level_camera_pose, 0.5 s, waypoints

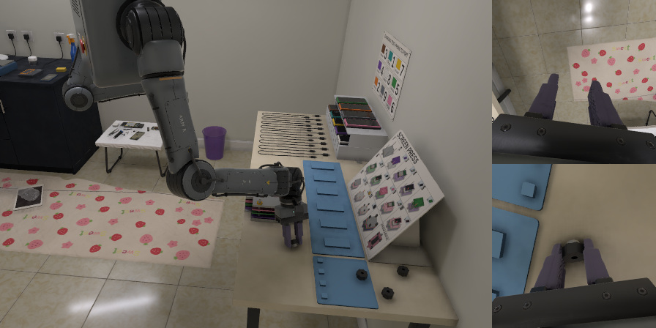R 179 810 877, 12 94 -32, -94 0 -35, 29. L -266 641 1407, 2 100 -1, -93 2 36, 44. Base. Camera 828, 2 52 86, 100 -3 0
R545702469512594468406500465029 L433660602502600499407502536044 B500500500

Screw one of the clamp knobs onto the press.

R544698470507598482406500465023
